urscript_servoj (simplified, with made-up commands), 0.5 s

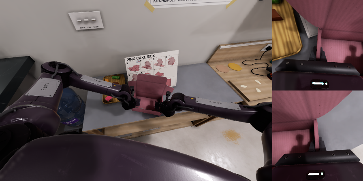R joints 72 37 -107 109 -48 -53 146, 478 -100 24, 56 1 -83, 2 -100 0, 9. L joints 76 36 -113 111 -47 -55 153, 473 110 25, 58 1 -82, 2 -100 0, 9. Torso joints 755. Base. Head 13 54. Camera 127 16 656, 57 13 -81, 22 -98 0
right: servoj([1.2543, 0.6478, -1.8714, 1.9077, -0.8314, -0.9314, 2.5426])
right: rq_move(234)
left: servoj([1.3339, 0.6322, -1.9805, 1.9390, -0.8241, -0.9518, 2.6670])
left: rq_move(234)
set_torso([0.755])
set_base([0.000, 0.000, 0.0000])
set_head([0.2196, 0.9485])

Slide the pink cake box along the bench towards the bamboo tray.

right: servoj([1.2501, 0.6352, -1.8045, 1.8659, -0.9394, -0.8312, 2.5741])
right: rq_move(195)
left: servoj([1.3301, 0.6308, -1.9035, 1.8896, -0.9374, -0.8162, 2.6887])
left: rq_move(193)
